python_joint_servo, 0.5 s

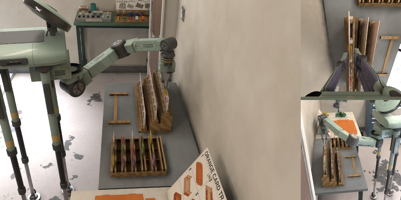R joints -31 111 73 83 70 108 42, 734 -128 237, 0 0 -100, -99 17 0, 16. Torso joints 608. Base. Camera 222 -1566 1108, 24 81 -54, 97 -26 4
arm.servo_j([-0.540, 1.943, 1.276, 1.445, 1.221, 1.890, 0.724])
arm.gripper.move(0.016)
torso.move(0.608)
base.move(0.000, 0.000, 0.000)

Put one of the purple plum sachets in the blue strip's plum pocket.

arm.servo_j([-0.345, 2.000, 1.289, 1.488, 1.149, 1.861, 0.475])
